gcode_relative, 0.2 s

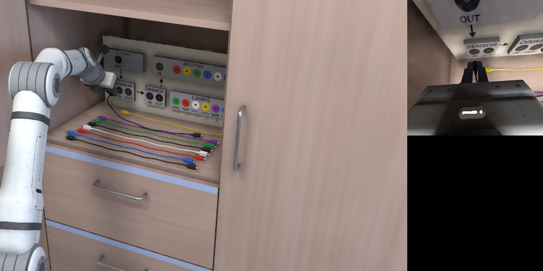R 789 196 80, 74 0 -67, 0 -100 0, 11. Base. Camera -530 -619 655, 85 31 -43, 36 -93 5

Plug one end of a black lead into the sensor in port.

G91 G1 X6.0 Y-0.5 Z0.1 A0.0 B0.0 C0.0 S0.2
